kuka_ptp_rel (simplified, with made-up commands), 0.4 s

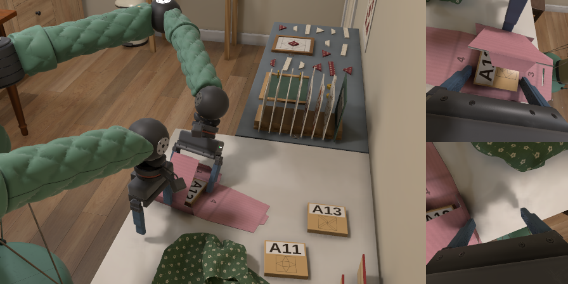R joints 113 25 -112 108 -74 73 83, 696 19 36, 0 -1 -100, -11 -99 1, 99. L joints 99 56 -104 111 120 -58 -52, 714 176 17, -6 -58 -82, -99 11 0, 106. Torso joints 459. Camera 1096 -619 765, -30 76 -58, 93 37 0

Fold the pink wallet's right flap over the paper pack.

R: PTP_REL {A1 -0.19, A2 1.77, A3 0.47, A4 1.04, A5 -0.18, A6 -2.62, A7 -0.46}
R: GRIP(99.8)
L: PTP_REL {A1 0.07, A2 -0.07, A3 -0.01, A4 0.07, A5 -0.08, A6 0.01, A7 0.18}
L: GRIP(106.4)
